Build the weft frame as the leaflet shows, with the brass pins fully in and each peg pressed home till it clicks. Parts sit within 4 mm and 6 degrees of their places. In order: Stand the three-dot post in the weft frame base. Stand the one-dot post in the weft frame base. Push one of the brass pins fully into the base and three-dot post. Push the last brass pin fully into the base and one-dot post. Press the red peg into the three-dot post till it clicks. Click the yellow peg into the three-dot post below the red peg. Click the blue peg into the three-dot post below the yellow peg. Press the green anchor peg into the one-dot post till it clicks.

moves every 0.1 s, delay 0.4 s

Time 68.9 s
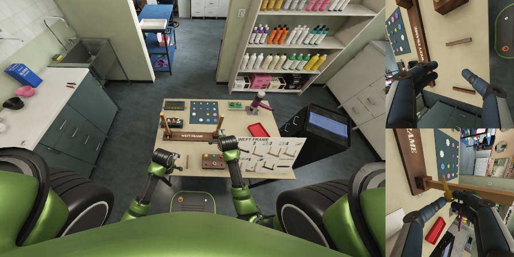C559 R545688353504552585497415553009t500486645i512514646m488509645e558655231 L473703310522585548471553420045t500532646i512469647m488470646e434651217

R499523497503517518500 L500511489505521511500
R499523496502517517500 L499510490505521511500
R499524496502517517500 L499510490505521511500
R499524495502517518500 L499510490504520511500
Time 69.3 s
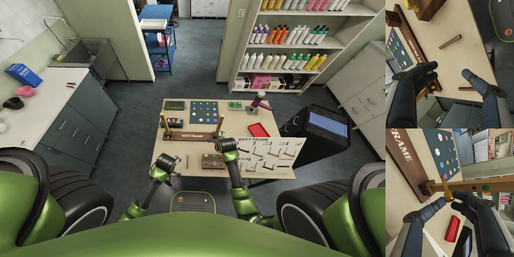C559 R544694354511552585525416548009t500486645i512514646m488509645e558655230 L472707307523585548446552434045t500532646i512469647m488470646e429649216

R499524495503517518500 L500510490504521510500
R500524494503518518500 L500509490505521510500
R500524494502517518500 L500509491505521511500
R500524493502517517500 L500509491505520511500
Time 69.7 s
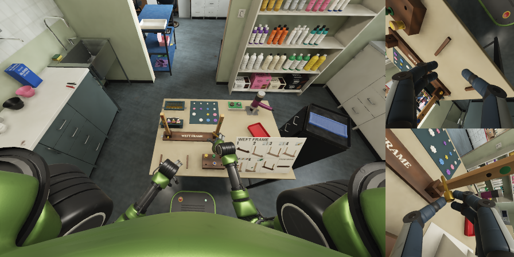C559 R544702353517553583550423538009t500486645i512514646m488509645e559655229 L472711304524585547425547452045t500532646i512469647m488470646e424648215

R500524494502517517500 L500508491505519510500
R500523494503517517500 L500508491504518509500
R500522495503517518500 L500508491504515508500
R500520495503517518500 L500508491503512506500
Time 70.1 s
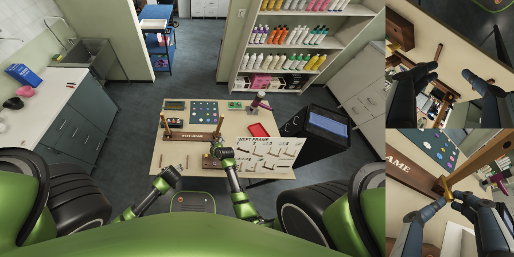C559 R544710351523554581572435523009t500486645i512514646m488509645e559655227 L472714301524586545411538475045t500532646i512469647m488470646e418646216

R501519495502517518500
R501517496502517517500
R501515497502517517500
R500513499502515515500 L500500499
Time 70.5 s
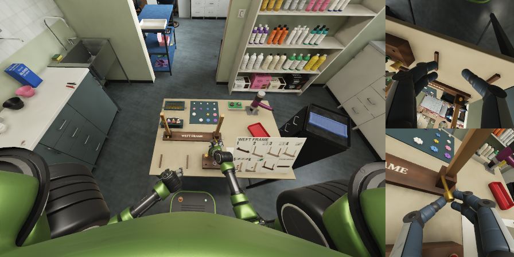C559 R544719350528558577587451506009t500486645i512514646m488509645e559654226 L472717298524586544404528497045t500532646i512469647m488470646e413645218

R500511501502512513500
R500508503502509509500
R501504503501506506500
hold
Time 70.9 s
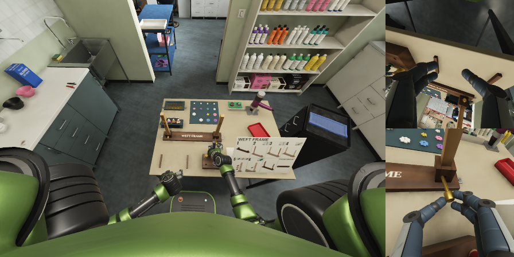C559 R545725348531562572594470486009t500486645i512514646m488509645e560654226 L472718296524586544403526503045t500532646i512469647m488470646e410645219

R500500501
R500500500
hold
hold
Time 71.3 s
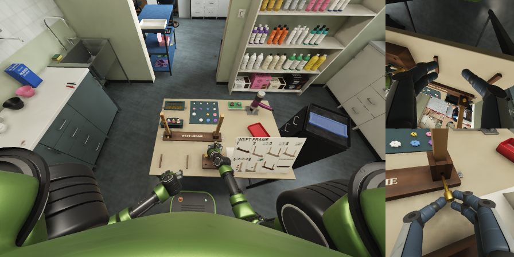C559 R544728349531565570595482474009t500486645i512514646m488509645e559655228 L472718296524586544403526503045t500532646i512469647m488470646e410645219

hold
hold
L501500499
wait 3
R500499501501500500500
R501499503502500500500
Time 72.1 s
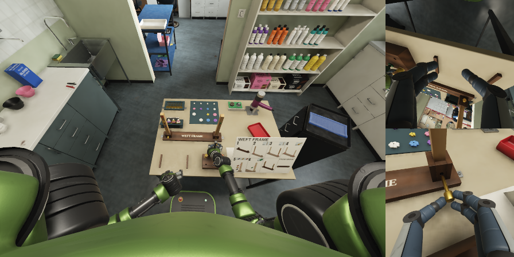C559 R545728349531565569595483473009t500486645i512514646m488509645e559655228 L472718296524586544403526503045t500532646i512469647m488470646e410645219

R501499506
R501500509
R501500513
R501500515
R501499517
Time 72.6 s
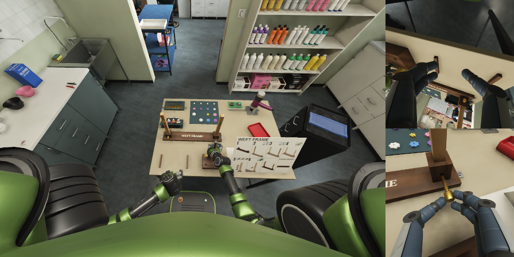C559 R545728350531564570595483473009t500486645i512514646m488509645e559655229 L472719296524586544403526503045t500532646i512469647m488470646e410645219

R500499518
R501500516
R501499515
R501500510
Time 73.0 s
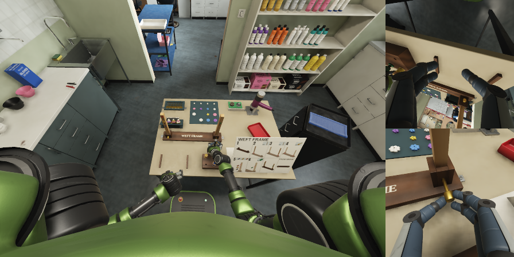C559 R545728354531564570595483473009t500486645i512514646m488509645e558655232 L472719296524586544403526503045t500532646i512469647m488470646e410645219

R500499508
hold
hold
Rt500504499i500494499m500499500
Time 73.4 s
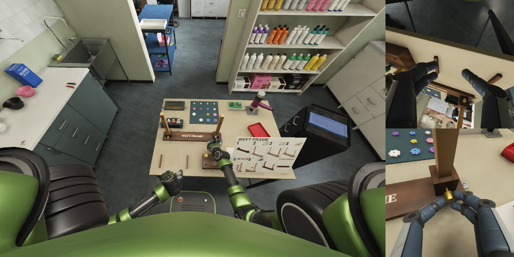C559 R545728359531564570595483473009t500486645i512514646m488509645e557656237 L472719296524586544403526503045t500532646i512469647m488470646e410645219

Rt500506498i500493498
Ri500492498m500498499
Rt500507497i500491497m500497499
Rt500508497i500490497
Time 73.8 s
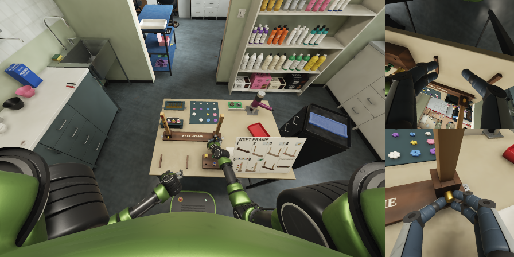C559 R545728362531564570595483473009t500486645i512514646m488509645e557656239 L472719296524586544403526503045t500532646i512469647m488470646e410645219

Rm500498499
Rt500504499i500495499 Lt500501500i500499500m500499500
Rt500499500i500499500m500501500
Rt500498500i500501500m500503501
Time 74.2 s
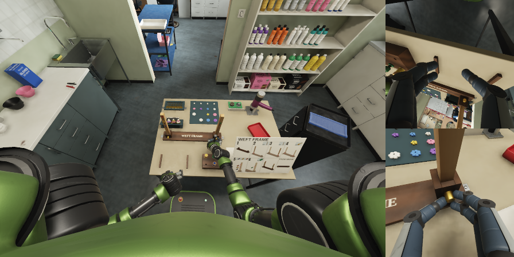C559 R545728362531564570595483473007t500487644i512514647m488507644e557656239 L472719296524586544403526503045t500532646i512469647m488470646e410645219

Rt500497500i500503500m500505501
Rt500496500i500504500m500506501
Rt500491500i500509500m500512501
Rt500481501i500516500m500519502
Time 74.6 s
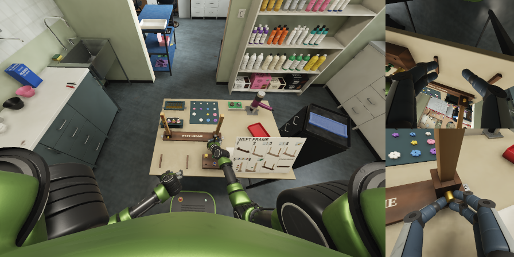C559 R545728362531564570595483473006t500487645i512515647m488505644e557656239 L472719296524586544403526503046t500532646i512469647m488469646e410645219

Rt500478501i500512499m500517501
R500499497t500478501i500507500m500512501
R499499492t500482501i500502500
R497498482500501501500t500499500
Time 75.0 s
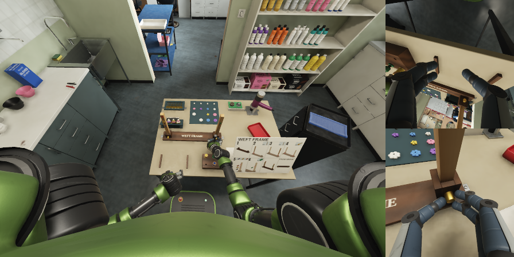C559 R545728362531564570595483473015t500484644i512519647m488512645e557656239 L472719296524586544403526503047t500533646i512469647m488469646e410645219

R494492474500502502500t500507501
R490483473500505503500t500508501
R486475479500507505500t500505500
R482467487500508507500
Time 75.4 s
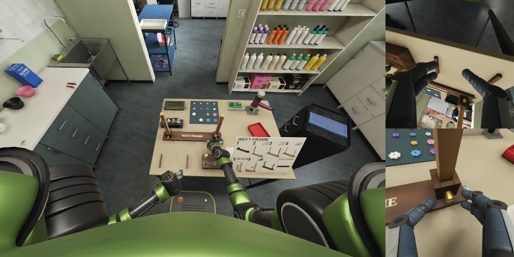C559 R545728361531564570595483473052t500461645i512531647m488529646e557656238 L472719296524586544403526503047t500533646i512469647m488469646e410645219

R479461494499509508500
R477454497499510508500
R475447498499511508500
R475440498499511509500 L504494501500503501500
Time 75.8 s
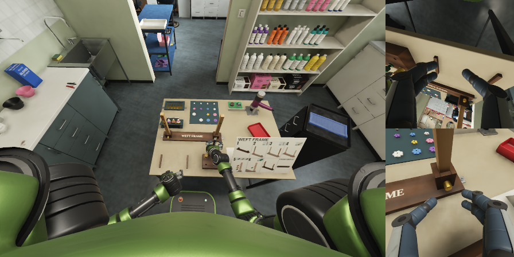C559 R542724353533565569594486469046t500467646i512531647m488530647e559655230 L472719296524586544403526503047t500533646i512469647m488469646e410645219

R477435498499512509500 L510485502500506501500
R481432498500513510500 L522477507500511502500
R486430497500514511500 L537474513500516502500
R496430496499514511500 L551476519500519502500
